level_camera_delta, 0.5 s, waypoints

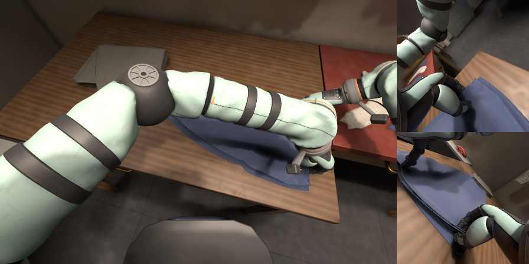R 329 441 291, -7 100 2, -97 -7 25, 10, tips 13 28 104, 17 50 104, 4 51 104. L 279 441 123, -7 100 2, -96 -7 25, 9, tips 13 -31 103, 18 -51 104, 3 -54 105. Base. Head 0 46. Camera 1214, 0 89 47, 100 0 0

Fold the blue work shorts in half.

R496503501500500500490t504534481i499480490m500489496 L495503501500500500491t504471485i499520491m501511495 B500500500 E500499
